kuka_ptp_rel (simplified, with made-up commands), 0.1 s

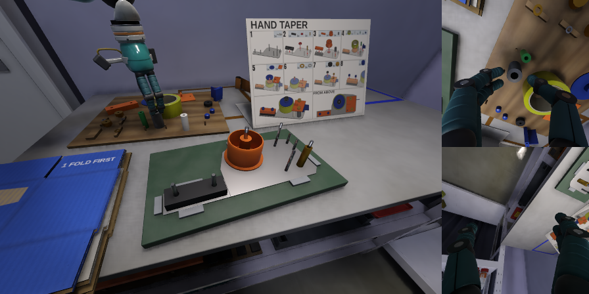R joints 96 86 -66 141 93 -91 8, 344 -250 275, 32 -12 -94, 35 94 0, 126, tips 0 -75 146, 12 74 147, -12 74 147. L joints 52 76 -51 97 -96 82 96, 442 395 77, 0 -1 -100, 42 91 -1, 39, tips 0 29 146, 12 -28 147, -12 -28 147. Torso joints 487. Base. Head 28 40. Camera 183 40 254, 68 36 -64, 47 -88 0

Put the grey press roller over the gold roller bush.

L: PTP_REL {A1 -0.36, A2 -0.46, A3 -0.26, A4 -0.45, A5 -0.47, A6 -0.53, A7 -0.14}
L: GRIP(39.6)
